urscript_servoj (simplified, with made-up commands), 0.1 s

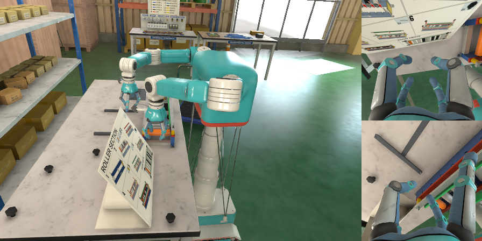R joints 89 19 -67 72 -93 94 77, 484 3 1035, 0 1 -100, -99 12 0, 32, tips 0 -23 123, 92 0 112, 0 23 123, -94 0 111. L joints 95 89 -91 127 -77 78 -4, 358 334 1061, 0 0 -100, 53 -85 0, 54, tips 0 33 123, 34 0 123, 0 -34 123, -34 0 123. Torso joints 497. Base. Camera 389 1142 1586, -14 -86 -49, -99 13 6
right: servoj([1.5452, 0.3265, -1.1744, 1.2595, -1.6291, 1.6454, 1.3417])
right: rq_move(191)
right: set_thumb([0.000, -0.023, 0.123])
right: set_index([0.092, 0.000, 0.112])
right: set_middle([0.000, 0.023, 0.123])
right: set_ring([-0.094, 0.000, 0.111])
left: servoj([1.6633, 1.5584, -1.5905, 2.2163, -1.3399, 1.3546, -0.0700])
left: rq_move(146)
left: set_thumb([0.000, 0.033, 0.123])
left: set_index([0.034, 0.000, 0.123])
left: set_middle([0.000, -0.034, 0.123])
left: set_ring([-0.034, 0.000, 0.123])
set_torso([0.497])
set_base([0.000, 0.000, 0.0000])

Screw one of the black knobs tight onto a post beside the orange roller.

right: servoj([1.5452, 0.3261, -1.1742, 1.2565, -1.6286, 1.6454, 1.3388])
right: rq_move(190)
right: set_thumb([0.000, -0.022, 0.123])
right: set_index([0.096, 0.000, 0.108])
right: set_ring([-0.097, 0.000, 0.108])
left: servoj([1.5929, 1.6736, -1.6136, 2.1978, -1.3846, 1.3245, -0.0929])
left: rq_move(144)
left: set_thumb([0.000, 0.034, 0.123])
left: set_ring([-0.033, 0.000, 0.123])
set_base([0.000, 0.000, -0.0011])
